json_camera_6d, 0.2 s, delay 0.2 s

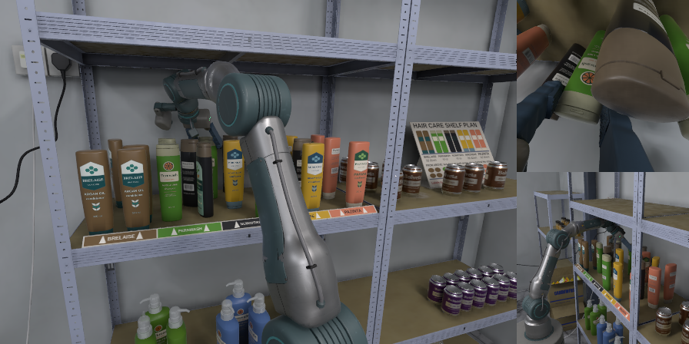R -209 -95 996, 3 58 81, -100 0 3, 63. Base. Camera 1333, 1 -98 -22
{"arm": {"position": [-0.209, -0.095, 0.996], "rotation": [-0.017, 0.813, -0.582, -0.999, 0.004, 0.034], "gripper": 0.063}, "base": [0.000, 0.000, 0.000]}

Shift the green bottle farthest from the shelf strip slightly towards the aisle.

{"arm": {"position": [-0.213, -0.095, 0.996], "rotation": [-0.016, 0.813, -0.583, -0.999, 0.004, 0.034], "gripper": 0.075}, "base": [0.000, 0.000, 0.000]}
